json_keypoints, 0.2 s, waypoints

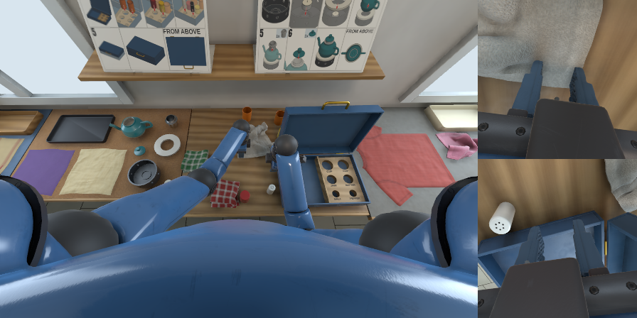R 424 -154 142, 14 0 -99, 99 0 14, 38. L 559 -12 17, 0 -1 -100, -100 0 0, 35. Base. Head 0 63. Camera 93 0 851, 45 0 -89, 0 -100 0
{"right": {"points": [407.1, -154.0, 260.6, 395.8, -154.4, 137.7, 452.7, -154.2, 145.9]}, "left": {"points": [558.8, -10.9, 136.9, 531.6, -11.7, 16.8, 587.0, -11.6, 17.0]}, "base": [0.0, 0.0, 0.000], "head": [0.002, 1.099]}

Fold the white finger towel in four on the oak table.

{"right": {"points": [407.5, -154.1, 260.1, 396.1, -154.4, 137.2, 453.0, -154.2, 145.4]}, "left": {"points": [559.3, -12.2, 132.5, 533.2, -11.9, 12.6, 584.6, -11.8, 12.4]}, "base": [0.1, -0.3, 0.000]}
